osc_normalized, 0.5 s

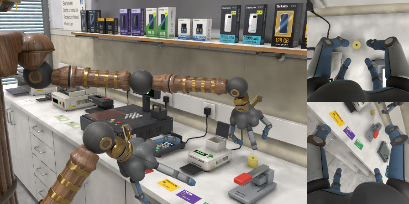R 652 -164 1062, 56 55 -62, 75 -65 11, 195, tips 0 -110 179, 109 0 179, 0 109 179, -109 0 179. L 1020 241 1024, 35 32 -88, 94 -10 33, 78, tips 0 49 179, 49 0 179, 0 -48 179, -48 0 179. Camera 688 -1036 1531, -8 96 -26, 100 8 0

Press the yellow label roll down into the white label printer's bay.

[0.001, -0.001, -0.260, 0.000, 0.000, 0.000, -1.00, 0.000, 0.000, 0.000, 0.000, 0.000, 0.000, 0.000, 0.000, 0.000, 0.000, 0.000, 0.000, -0.001, 0.001, -0.260, 0.000, 0.000, 0.000, 0.20, 0.000, 0.000, 0.000, 0.000, 0.000, 0.000, 0.000, 0.000, 0.000, 0.000, 0.000, 0.000]
